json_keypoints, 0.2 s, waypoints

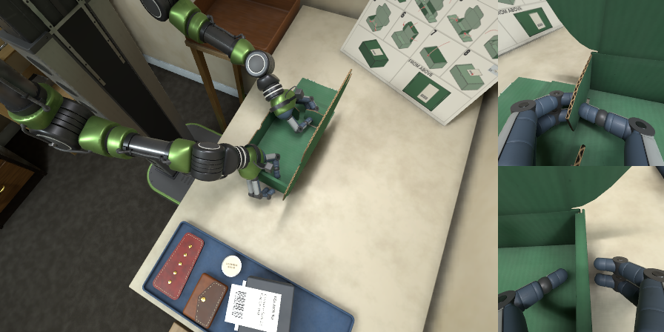R 540 -68 16, 62 -1 -78, 0 -100 1, 34, tips 0 -26 129, 12 25 131, -12 25 131. L 554 172 22, 82 21 -54, 17 -98 -11, 0, tips 0 5 125, 12 -9 132, -12 -11 131. Base. Camera 628 -262 706, -25 28 -93, 87 48 -9
{"right": {"points": [465.4, -67.3, 110.1, 540.0, -41.5, 15.8, 540.1, -95.3, 16.5], "thumb": [0.0, -26.1, 129.3], "index": [11.5, 24.8, 130.9], "middle": [-11.5, 24.7, 130.5]}, "left": {"points": [455.7, 147.4, 86.6, 555.3, 162.5, 20.6, 551.8, 182.0, 22.9], "thumb": [0.0, 4.8, 124.8], "index": [11.5, -8.9, 132.5], "middle": [-11.5, -10.7, 130.5]}, "base": [0.0, 0.0, 0.000]}

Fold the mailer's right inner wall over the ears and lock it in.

{"right": {"points": [459.5, -67.1, 119.6, 536.2, -36.8, 27.4, 536.8, -96.8, 27.7], "thumb": [0.0, -28.7, 129.2], "index": [11.5, 27.8, 130.8], "middle": [-11.5, 27.5, 130.4]}, "left": {"points": [460.7, 147.1, 96.2, 555.7, 159.5, 23.1, 552.1, 181.8, 25.8], "thumb": [0.0, 8.8, 125.8], "index": [11.5, -12.9, 132.5], "middle": [-11.5, -12.7, 130.5]}, "base": [0.0, -0.1, 0.000]}
